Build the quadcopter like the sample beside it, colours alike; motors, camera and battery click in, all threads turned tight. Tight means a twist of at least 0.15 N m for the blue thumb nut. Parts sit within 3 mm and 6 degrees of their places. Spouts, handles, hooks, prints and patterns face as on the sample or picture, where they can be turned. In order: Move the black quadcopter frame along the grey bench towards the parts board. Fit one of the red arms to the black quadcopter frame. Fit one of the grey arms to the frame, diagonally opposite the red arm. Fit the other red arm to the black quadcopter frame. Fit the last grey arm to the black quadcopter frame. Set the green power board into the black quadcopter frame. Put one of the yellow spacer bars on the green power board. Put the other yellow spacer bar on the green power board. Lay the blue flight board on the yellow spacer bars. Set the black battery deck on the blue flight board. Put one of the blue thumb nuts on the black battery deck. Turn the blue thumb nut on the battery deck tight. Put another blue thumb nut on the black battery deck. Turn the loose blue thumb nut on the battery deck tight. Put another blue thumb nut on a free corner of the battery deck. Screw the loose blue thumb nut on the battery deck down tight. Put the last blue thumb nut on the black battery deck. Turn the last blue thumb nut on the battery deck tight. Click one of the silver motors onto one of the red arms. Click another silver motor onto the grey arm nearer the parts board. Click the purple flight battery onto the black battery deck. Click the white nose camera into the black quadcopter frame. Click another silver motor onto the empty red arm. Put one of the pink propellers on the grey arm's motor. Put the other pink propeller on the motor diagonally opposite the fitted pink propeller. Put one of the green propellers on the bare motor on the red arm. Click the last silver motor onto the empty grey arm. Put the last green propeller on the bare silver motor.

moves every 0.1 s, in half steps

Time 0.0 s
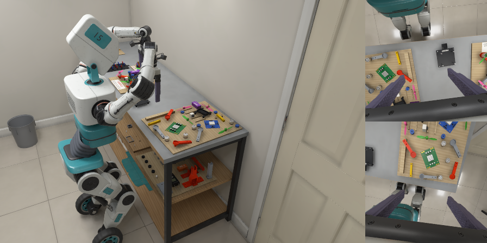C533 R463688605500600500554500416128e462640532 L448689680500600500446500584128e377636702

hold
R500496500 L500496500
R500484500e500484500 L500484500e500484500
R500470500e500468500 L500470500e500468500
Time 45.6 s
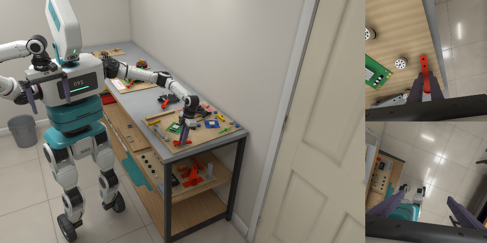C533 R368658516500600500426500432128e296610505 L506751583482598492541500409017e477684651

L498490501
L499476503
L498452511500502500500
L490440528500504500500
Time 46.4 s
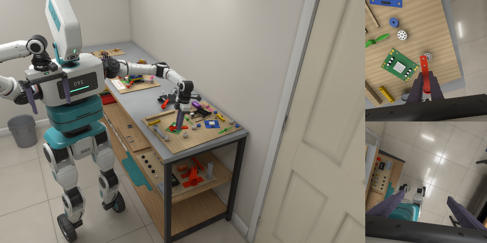C533 R368658516500600500426500432128e296610505 L499738605485599494531499405017e473677670

L462492607502514499500
L463492605502514499500
L465492607502516496500
L465492607502516496500
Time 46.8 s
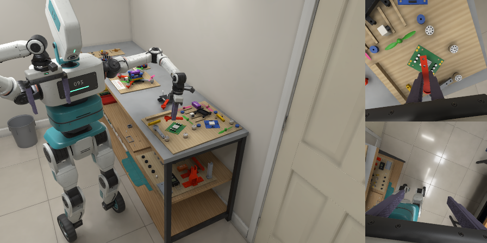C533 R368658516500600500426500432128e296610505 L491737628488599497520500402017e461661691

L463492605502514499500
L466492606502514499500e422420549
L466492606501514497500e416430544
L465490607501514497500e413438536
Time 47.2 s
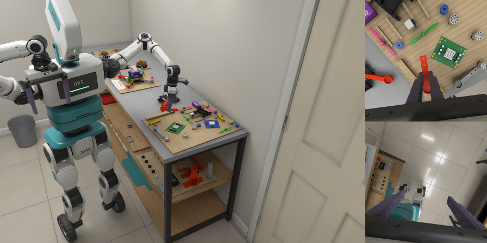C533 R368658516500600500426500432128e296610505 L485735648490599499510500401017e444643702

L465490607501514497500e413446529
L465492604502514496500e412458524
L465492604502514496500
L466492606501516497500
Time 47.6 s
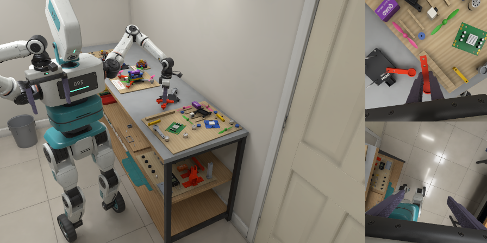C533 R368658516500600500426500432128e296610505 L477733671493600500500500400017e424633707

L466492606501516497500
L467492600502514496500
L476494570501510497500e444500507
L487496541
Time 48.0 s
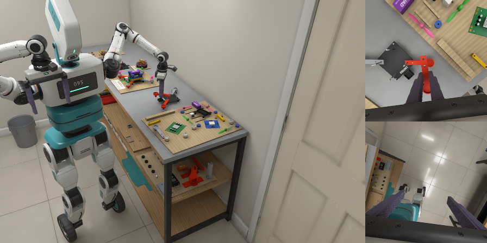C533 R368658516500600500426500432128e296610505 L470732692496600500490499401017e408630709

L492498527502504499500
L493498525502504499500
L492498523500504500500
L490498524500504500500
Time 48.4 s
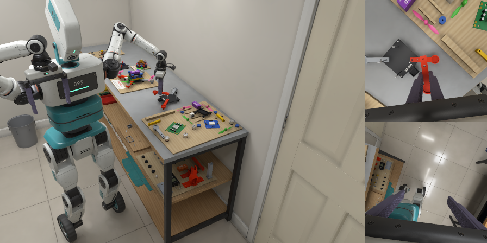C533 R368658516500600500426500432128e296610505 L468731698496600500487500401017e405631710

L488500521498504501500e505460479
L490498521498504501500e541406443
L491498518498504501500e572384414
L494498519499504498500e588398398
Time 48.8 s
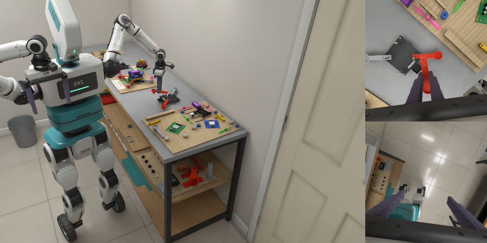C533 R368658516500600500426500432128e296610505 L465731702495600499484498401017e412615699

L497496531502502496500e580428408
L497496534e549466444
L495496528501502497500e518488478
L492498523501504497500e504496495
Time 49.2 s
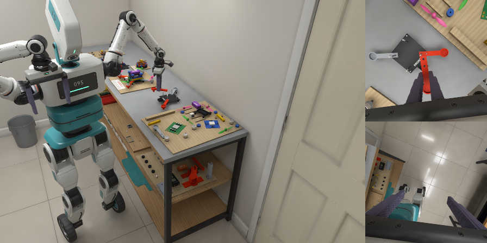C533 R368658516500600500426500432128e296610505 L465730709498600500482500402017e424605686

L492498523502504499500e498498501
L492498523500504500500e496502505
L490498524e495504506
L485498542499506498500e487508514
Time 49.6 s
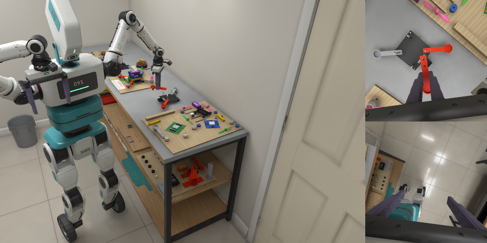C533 R368658516500600500426500432128e296610505 L462730714498600500479500402017e423605687

L479496561501510497500e479512522
L479496558501508497500e477512523
L485496545500506500500e484510516
L492496527e492508510
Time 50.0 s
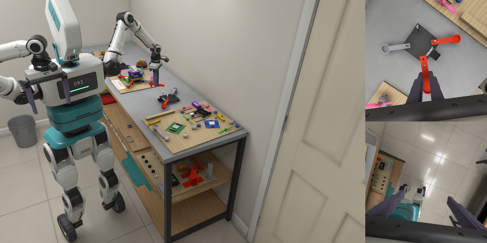C533 R368658516500600500426500432128e296610505 L459729725500600500474500404017e418608691

L496498515500502500500e496504505
hold
hold
hold
L503508501
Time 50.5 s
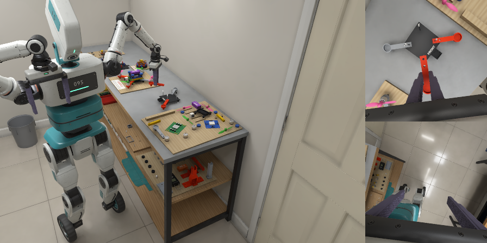C533 R368658516500600500426500432128e296610505 L458729727500600500473500404017e418609692

L503514501
L503516501
L500516500501500497500
L500514500
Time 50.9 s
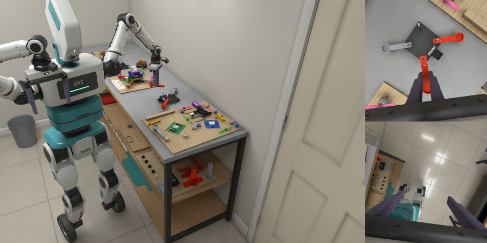C533 R368658516500600500426500432128e296610505 L459732727501600500473500404017e419610693

L500516500
L500528500
L500540500
L500544500
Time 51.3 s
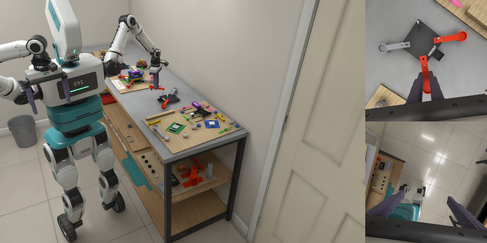C533 R368658516500600500426500432128e296610505 L459738727501600500473500404017e421613696

L500546500
L500546500
L500542500
L500532500
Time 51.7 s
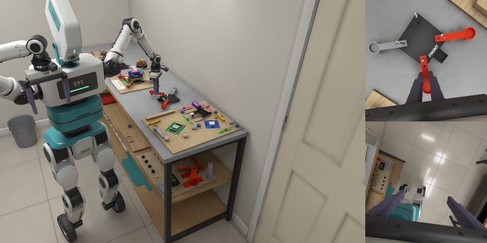C533 R368658516500600500426500432128e296610505 L459748727501600500473500404017e425619699

L500522500
L500514500
L500510500
L500506500
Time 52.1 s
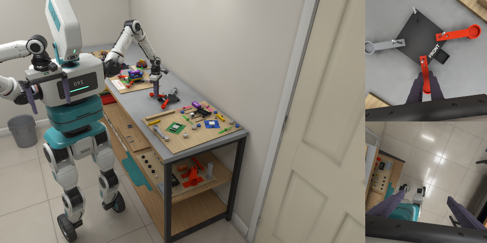C533 R368658516500600500426500432128e296610505 L459752727501600500473500404017e426621700

hold
L500502500500500500500
hold
L500502500500500500515
hold
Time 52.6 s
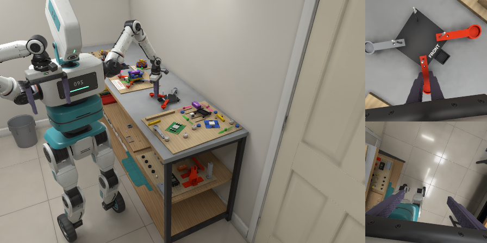C533 R368658516500600500426500432128e296610505 L459752727500600500473500404017e427622700

hold
hold
L500500500
hold
hold
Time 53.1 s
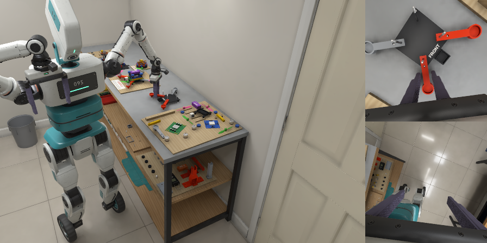C533 R368658516500600500426500432128e296610505 L459752727500600500473500404032e427622700

L500490500
L501478497
L502462482500502500500
L505456458499506503500
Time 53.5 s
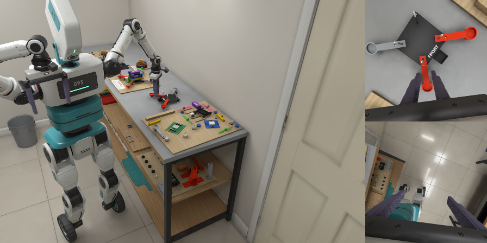C533 R368658516500600500426500432128e296610505 L459748725501600500473500404032e426618698

L507470429501512504500
L511488407501516504500
L512498397501516504500
L512498397501516504500
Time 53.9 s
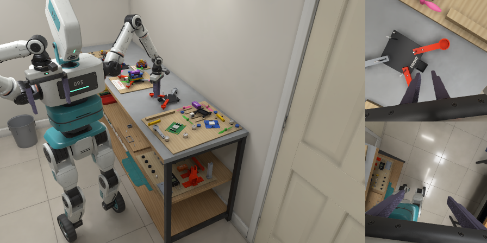C533 R368658516500600500426500432128e296610505 L461743707497600502463500407032e431610688

L513498396501518504500
L512498394501518504500
L510498396501516504500
L513498396501516504500
